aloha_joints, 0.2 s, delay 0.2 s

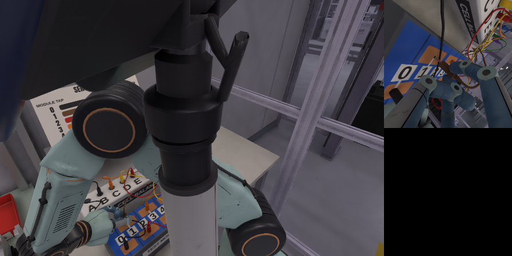R joints -53 33 115 -47 73 164, 304 175 131, 24 -74 -62, 13 -61 78, 20, tips 0 28 101, 11 5 144, -13 7 145. Torso joints 279. Base. Camera -131 301 742, 60 -59 -54, -69 -73 3
[-0.933, 0.577, 2.010, -0.819, 1.282, 2.866, 0.14, 0.000, 0.028, 0.101, 0.011, 0.005, 0.144, -0.013, 0.007, 0.145, 0.279, 0.000, 0.000, 0.000]

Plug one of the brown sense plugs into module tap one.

[-0.928, 0.607, 2.006, -0.825, 1.264, 2.885, 0.04, 0.000, 0.027, 0.101, 0.001, 0.005, 0.140, -0.003, 0.006, 0.141, 0.279, 0.000, 0.000, 0.000]
